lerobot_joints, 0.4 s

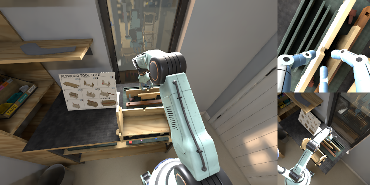R joints 4 43 71 -16 64 -163, 594 -107 129, -6 -25 -97, -97 24 0, 36, tips 0 -26 146, 23 13 146, -23 13 147. Torso joints 302. Base. Camera 45 181 696, 65 -26 -72, -37 -93 0
{"j1.pos": 4.2, "j2.pos": 42.9, "j3.pos": 70.6, "j4.pos": -15.8, "j5.pos": 63.8, "j6.pos": -162.7, "grip.pos": 25, "thumb_x.pos": 0.0, "thumb_y.pos": -26.1, "thumb_z.pos": 146.0, "index_x.pos": 22.5, "index_y.pos": 12.7, "index_z.pos": 146.2, "middle_x.pos": -22.7, "middle_y.pos": 13.3, "middle_z.pos": 146.5, "t1.pos": 302.3, "forward.pos": 0.0, "left.pos": 0.0, "turn_left.pos": 0.0}

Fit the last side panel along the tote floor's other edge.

{"j1.pos": 5.2, "j2.pos": 45.9, "j3.pos": 72.6, "j4.pos": -16.3, "j5.pos": 58.7, "j6.pos": -162.3, "grip.pos": 25, "thumb_x.pos": 0.0, "thumb_y.pos": -26.7, "thumb_z.pos": 146.1, "index_x.pos": 21.9, "index_y.pos": 12.7, "index_z.pos": 146.2, "middle_x.pos": -22.6, "middle_y.pos": 13.2, "middle_z.pos": 146.4, "t1.pos": 302.2, "forward.pos": -0.1, "left.pos": 0.0, "turn_left.pos": 0.0}
